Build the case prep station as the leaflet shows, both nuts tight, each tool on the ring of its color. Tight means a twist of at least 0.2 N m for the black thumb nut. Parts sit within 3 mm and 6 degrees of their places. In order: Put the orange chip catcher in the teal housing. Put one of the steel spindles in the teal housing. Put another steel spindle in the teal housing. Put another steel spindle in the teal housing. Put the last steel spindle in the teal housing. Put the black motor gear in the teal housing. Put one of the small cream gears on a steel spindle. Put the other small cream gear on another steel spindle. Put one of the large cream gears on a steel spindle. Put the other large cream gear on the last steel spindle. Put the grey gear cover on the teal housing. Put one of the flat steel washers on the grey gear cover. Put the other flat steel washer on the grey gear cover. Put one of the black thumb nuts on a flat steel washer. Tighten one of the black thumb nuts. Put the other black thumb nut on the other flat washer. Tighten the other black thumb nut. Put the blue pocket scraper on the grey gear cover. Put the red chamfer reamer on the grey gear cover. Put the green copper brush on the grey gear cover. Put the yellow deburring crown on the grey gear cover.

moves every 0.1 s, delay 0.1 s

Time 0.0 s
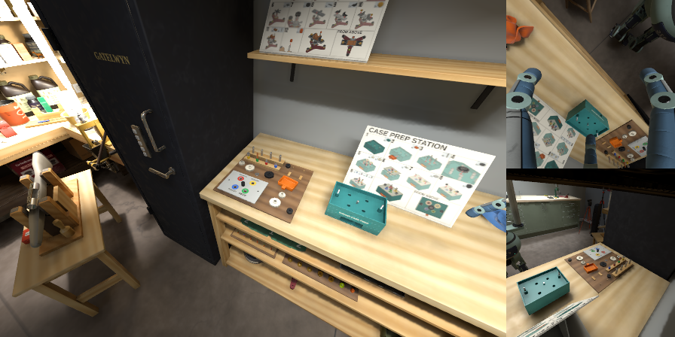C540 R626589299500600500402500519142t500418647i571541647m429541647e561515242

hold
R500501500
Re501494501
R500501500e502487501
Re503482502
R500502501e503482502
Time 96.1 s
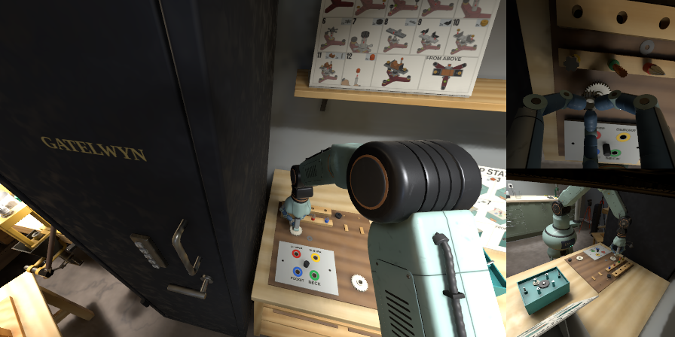C540 R539665361501600501582500443013t500485633i513507633m488507632e546545296

R544489483502490496500
R547489482502490496500t500511492i487492490m513492490
R547490482502491496500
R548491482501491496500
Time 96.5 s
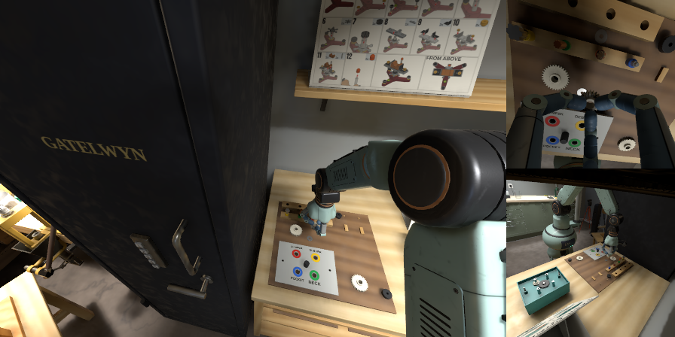C540 R559660354505600505589498455013t500485633i513507633m488507632e554537289

R548491482501492497500
R548491482501492497500
R548491482501492496500
R548491482501493496500
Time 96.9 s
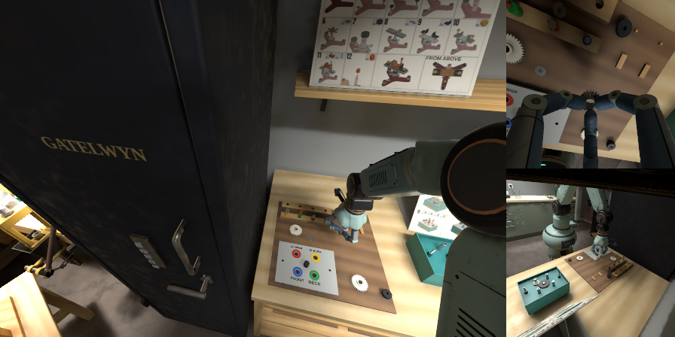C540 R580656346509599508594495467013t500485633i513507633m488507632e562532282

R548492482501493496500
R548492482501492496500
R548492482501492496500
R548491482501492496500
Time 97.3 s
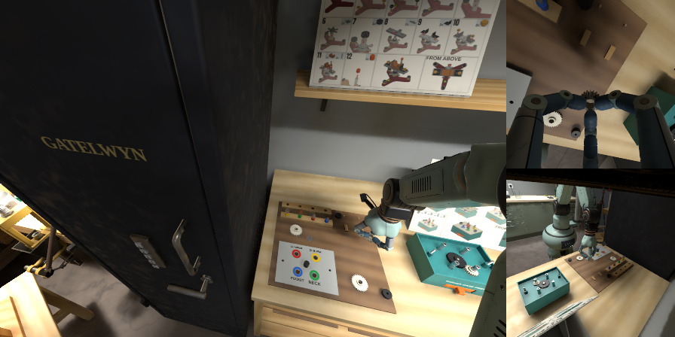C540 R601652339513599511597490478013t500485633i513507633m488507632e569529276

R548491482501493496500
R548492482500493496500
R548492482500492496500
R548493482501491496500
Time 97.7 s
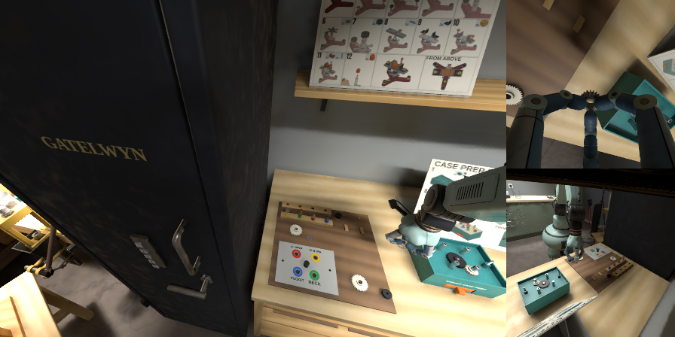C540 R622649331516598514598485489013t500485633i513507633m488507632e576528271

R547494482501490495500
R545495483500490494500
R540496485500492495500
R534499487500494496500
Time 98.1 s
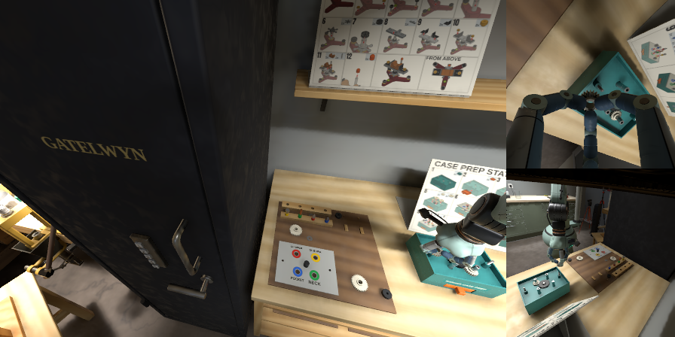C540 R643646324520596518598479503013t500485633i513507633m488507632e583528267

R532503488
R530507489500499499500
R520511493
R508514497
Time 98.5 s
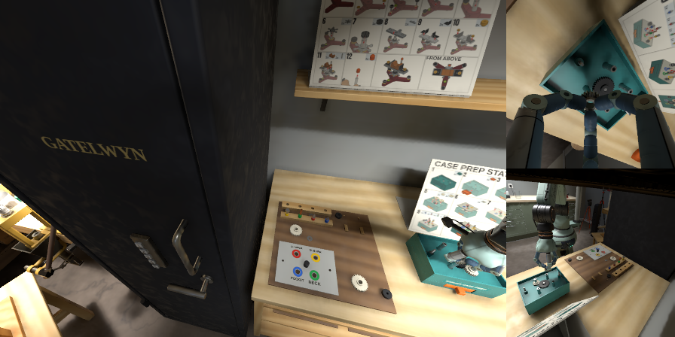C540 R656648320522596519597477507013t500485633i513507633m488507632e590531266

R502510500t500512491m513491490
hold
hold
hold
R500501499500499502500
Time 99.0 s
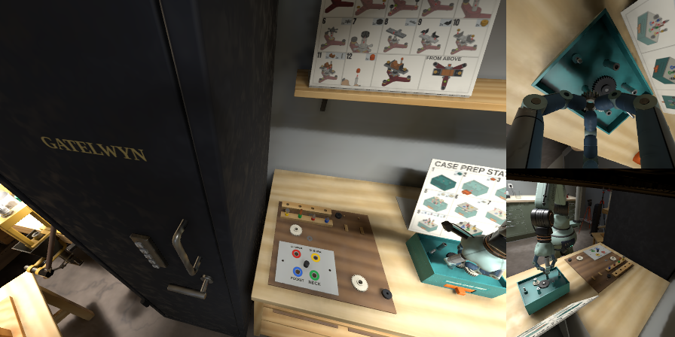C540 R657651319522596519597476507013t500485633i513507633m487507632e593533267

R500502499500498504500
R500502500
R500503500
R500502501
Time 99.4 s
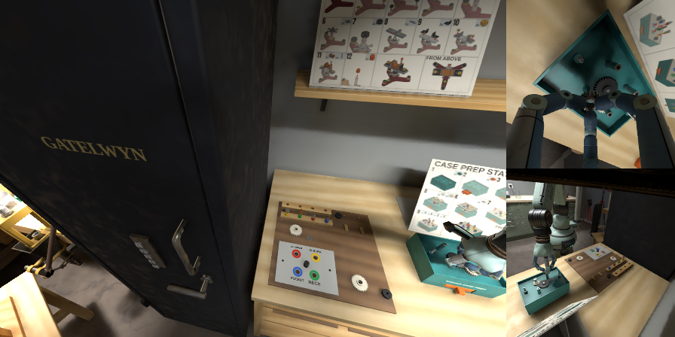C540 R657652319518596520598480509013t500485633i513507633m487507632e594534267

R501501501
R502501501
R502501501500500501500
R501501501499500502500
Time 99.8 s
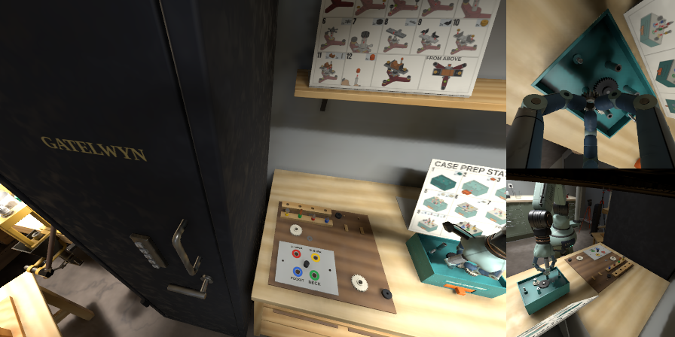C540 R658653320518596520598480509013t500485633i513507633m487507632e595534268

R501501501497500504500
R501502501493500508500
R502502502491500511500
R502502501493500508500
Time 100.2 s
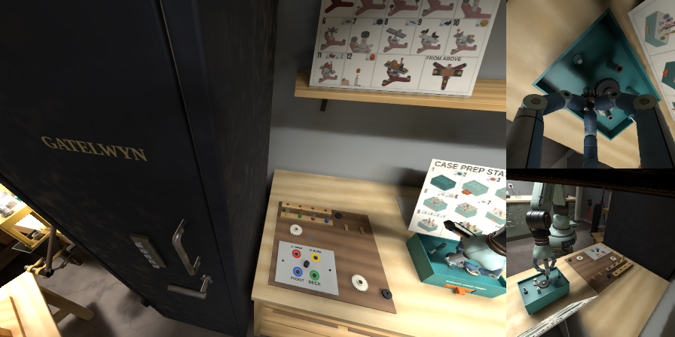C540 R658653320509599513599489510013t500485633i513507633m487507632e599539271

hold
hold
R499499500
hold
